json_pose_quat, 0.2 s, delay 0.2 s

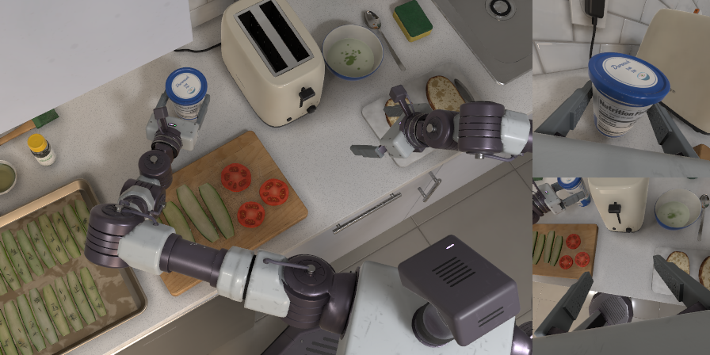R 459 148 232, 25 51 -82, 90 -43 0, 104. L 517 577 65, 97 -1 -22, -1 -100 0, 82. Camera -195 251 1551, 35 6 -93, 25 -97 3
{"right": {"position": [0.459, 0.148, 0.232], "rotation": [0.158, -0.807, -0.509, -0.253], "gripper": 0.104}, "left": {"position": [0.517, 0.577, 0.065], "rotation": [0.004, 0.782, -0.004, 0.623], "gripper": 0.082}}

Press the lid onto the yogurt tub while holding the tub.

{"right": {"position": [0.459, 0.147, 0.232]}, "left": {"position": [0.517, 0.576, 0.064], "rotation": [0.003, 0.783, -0.004, 0.622], "gripper": 0.104}}
